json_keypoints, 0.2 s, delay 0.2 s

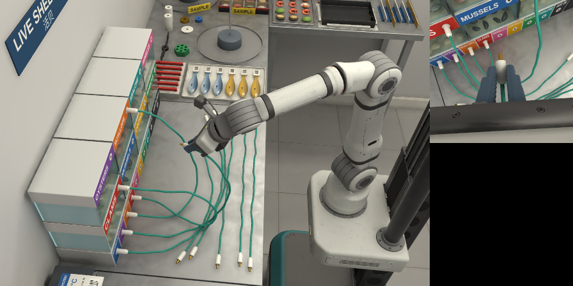R 564 151 303, 61 -22 -76, -34 -94 0, 13. Base. Camera 423 950 1181, 6 -68 -73, -99 -10 1
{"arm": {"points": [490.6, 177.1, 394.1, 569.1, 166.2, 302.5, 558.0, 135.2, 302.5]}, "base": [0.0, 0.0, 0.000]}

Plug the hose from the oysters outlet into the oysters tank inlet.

{"arm": {"points": [562.9, 222.8, 414.0, 640.7, 226.9, 322.2, 639.3, 206.5, 322.3]}}
